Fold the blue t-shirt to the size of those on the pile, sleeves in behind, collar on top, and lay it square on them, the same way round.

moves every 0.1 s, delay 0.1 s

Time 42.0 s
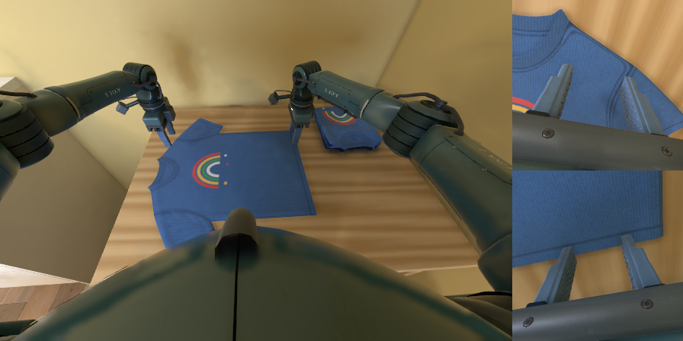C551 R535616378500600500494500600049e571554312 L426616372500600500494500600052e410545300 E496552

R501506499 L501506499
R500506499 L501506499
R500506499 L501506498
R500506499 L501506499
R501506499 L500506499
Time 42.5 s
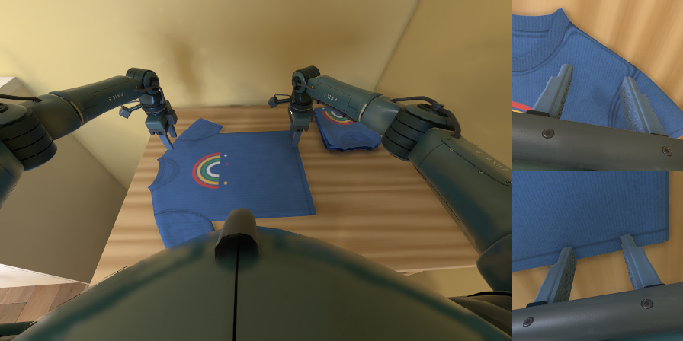C551 R535619378500600500494500600049e570555312 L426619371500600500494500600052e410547300 E496552

R501506499 L500506499
R500506500 L500506500
R500506500 L500506500
R500506500 L500506500
R500506500 L500506500
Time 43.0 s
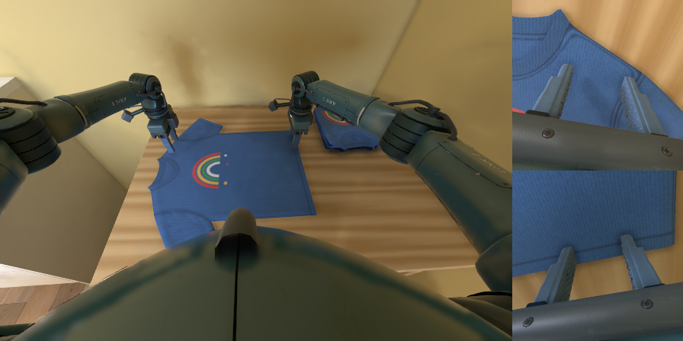C551 R536622377500600500494500600049e570557311 L426622371500600500494500600052e411548300 E496552

R499506500 L500506500
R499506500 L500506500
R500506500 L500506500
R500500500 L500499500
hold
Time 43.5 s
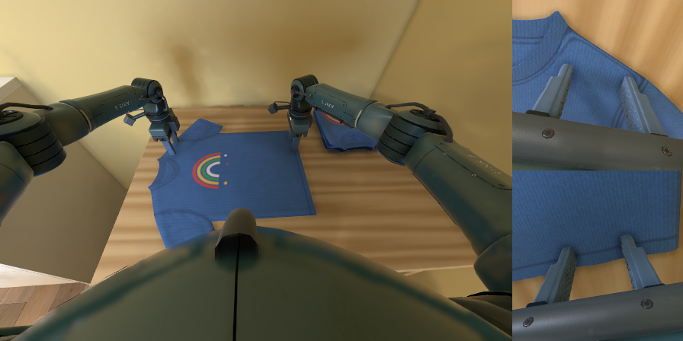C551 R536624378500600500494500600049e569557312 L426625371500600500494500600052e412550300 E496552

hold
hold
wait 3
R500502500 L500502500
L500503500
R499502499 L501504500
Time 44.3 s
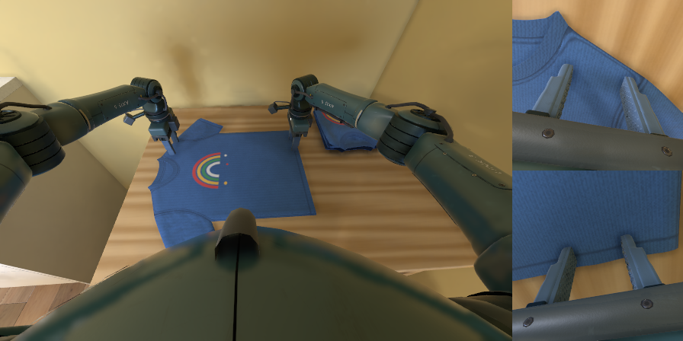C551 R536624378500600500494500600049e569557311 L426625371500600500494500600052e411550300 E496552

R500503499 L501504501
R500503500
L500501500500500500497
L500500500500500500508
hold
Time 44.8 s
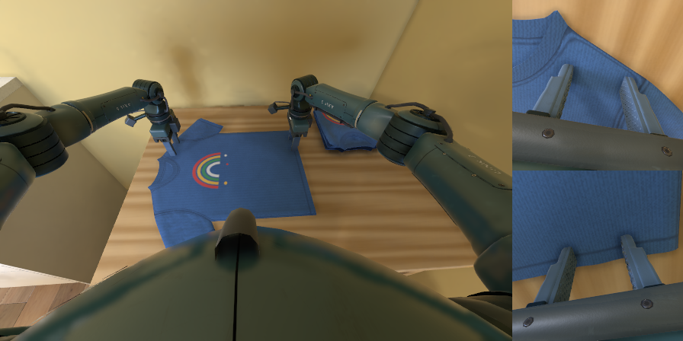C551 R535624378500600500494500600049e569557312 L426626371500600500494500600049e412550300 E496552

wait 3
L500501501
L500503501
L500504500
R500504500 L500504500
hold
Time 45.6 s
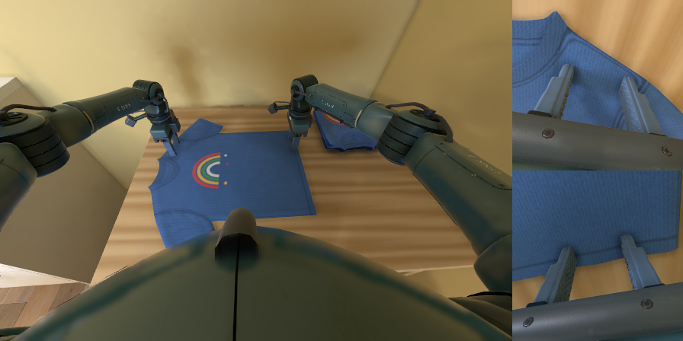C551 R535624378500600500494500600049e569557312 L426626371500600500494500600050e412550300 E496552

L500504500
L500505500
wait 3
R500504500500500500496 L500504500500500500495
hold
hold
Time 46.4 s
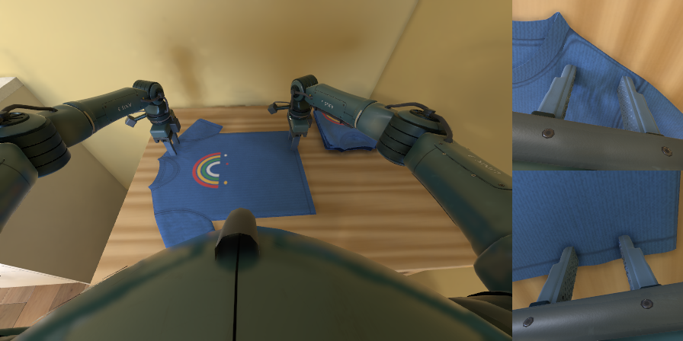C551 R535624378500600501494499600045e569557312 L426626371500600500494500600045e412551301 E496552

hold
R500504500499500500494 L500505500500500500495
hold
hold
hold
R500504499500500500495 L499504500500501500494
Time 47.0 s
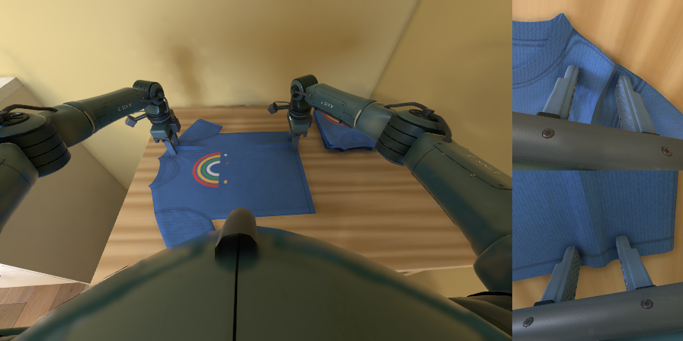C551 R535624378500600500494500600039e569557312 L426626371500600500494500600040e413551301 E496552

hold
hold
L499505500
R501504500499500500495 L499505500500500500495
hold
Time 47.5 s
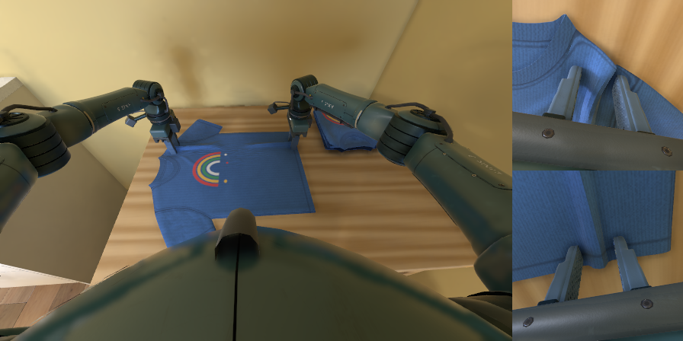C551 R535624378500600501494499600031e569557312 L426626371500600500494500600031e412551301 E496552

hold
hold
R500504500500500500495 L499504500500500500495
hold
L500505500
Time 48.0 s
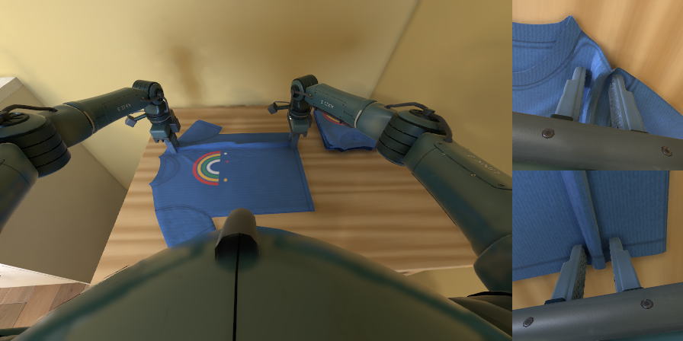C551 R535624378500600500494500600025e569557312 L426626371501600500494500600025e412551301 E496552

hold
R501504499499500500495 L500505500500500500494
hold
R500505500
L499504500
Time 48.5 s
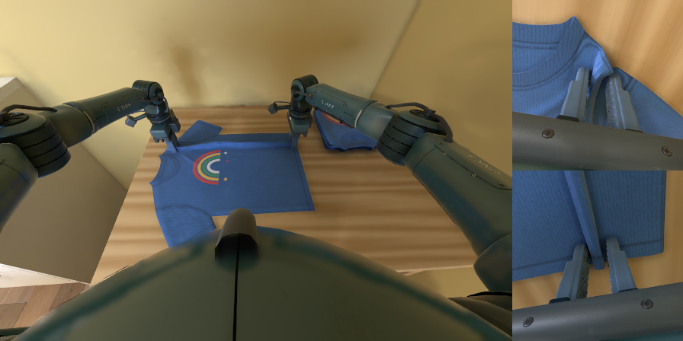C551 R535624378500600500494500600020e569557312 L426626371501600500494500600019e412551301 E496552

R500504500500499500494 L499504500500500501495
L499505500
hold
hold
R501504499499500499493 L500505499500500500493
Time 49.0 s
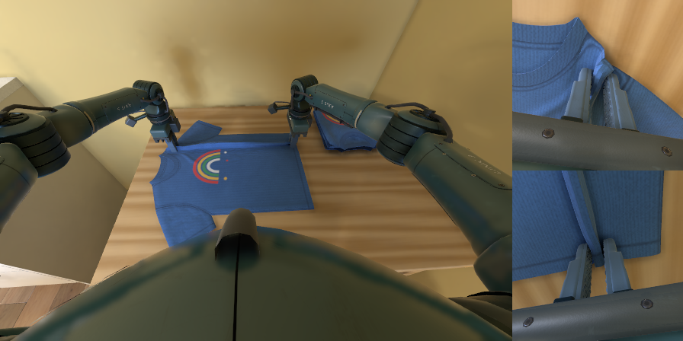C551 R535624378500600501493499600014e569557312 L426626371500600500494500600015e412551301 E496552

R501504499499500499493 L500505499500500500493
R500505500500500500500 L499504500
L499505500499500500495
R501504500
R501504500499500500495
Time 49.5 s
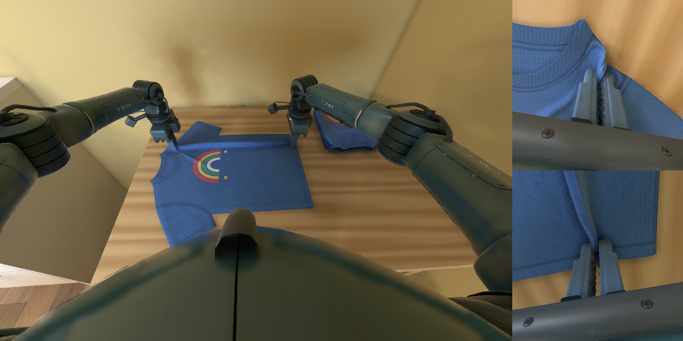C551 R535624378500600501493499600006e569557312 L426626371500600500494500600004e413551301 E496552

hold
L499504500
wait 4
R500499500500500500500 L499499500501500500500
R500493500501500500500 L499493500
R501484501502500500500 L499484501502500500500
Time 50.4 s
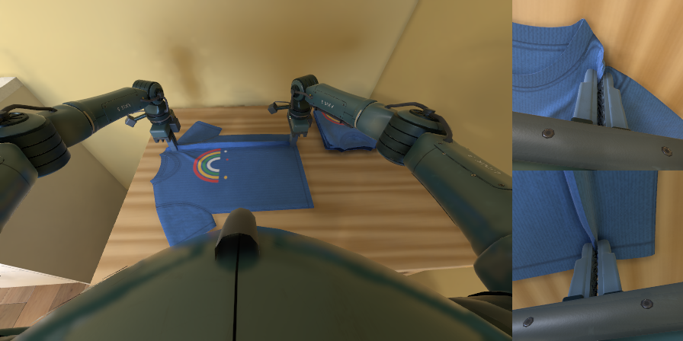C551 R535623378500600500494500600003e570557311 L426625371500600501494499600004e411550300 E496552

R501476501503500500500 L500476501503500501500
R500471503505500500500 L499471502505500501500
R500469503507500500500 L499469503506501500500
R500467505508501500500 L499467504508501500500
R500467505509501500500 L500467505509500501500
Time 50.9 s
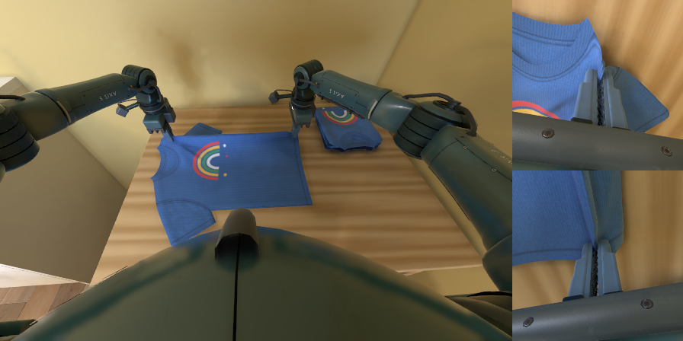C551 R535610379500600509494491599003e578551311 L426612372500600509495491599004e403542297 E496552

R499467506510500501500 L500467505510500501500
R500467506510499501500 L499467506510500500500
R500467507510500501500 L499467506511500500500
R499467507511500501500 L500467506511500501500
R499467507512500501500 L500468507511500501500
